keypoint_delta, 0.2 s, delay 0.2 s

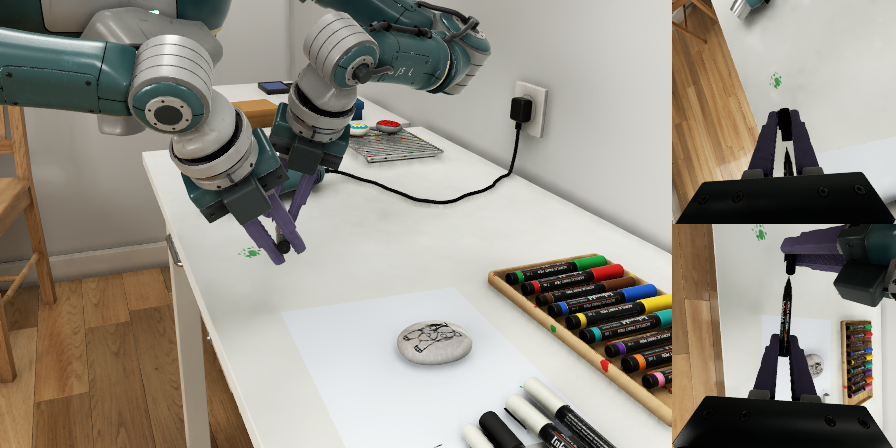R -50 285 640, 32 80 50, 87 -46 18, 12. L -64 298 777, -30 87 39, 95 31 4, 17. Camera 390, 0 38 93, 100 0 0

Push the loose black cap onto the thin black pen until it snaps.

R500500500511494502489505498 L500500494484494499516504501
